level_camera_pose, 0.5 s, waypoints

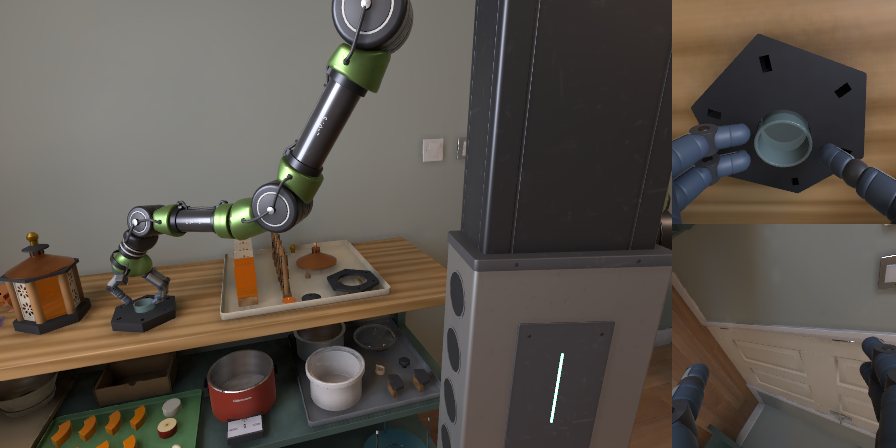R 551 240 1068, 9 54 84, 6 -84 53, 126, tips 0 -75 146, 12 74 147, -12 74 147. L -510 446 844, 0 99 12, -100 1 -9, 52, tips 0 35 132, 12 -34 133, -12 -33 132. Base. Camera 487, -1 29 96, 100 3 0
R638560517509554584506416553126t500500500i500500500m500500500 L373611461500599512400501491052t500500500i500500500m500500500 B500500500

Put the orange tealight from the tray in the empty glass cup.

L374605461500599512400501491051
